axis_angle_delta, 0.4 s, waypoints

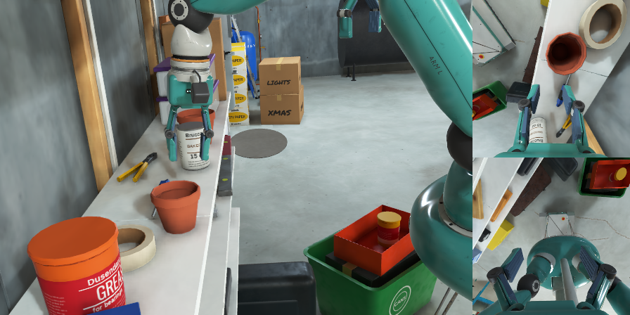R 364 73 1162, 0 0 -100, 0 -100 0, 96. L 432 495 1012, 7 10 -99, 50 86 12, 42. Camera -175 921 1257, 71 -62 -34, -68 -73 -7

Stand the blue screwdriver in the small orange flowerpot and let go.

right position: 0.0 0.0 0.0; rotation: -0.69 0.73 0.00 0.1
left position: 5.5 4.5 -4.7; rotation: -0.19 0.21 -0.96 12.6
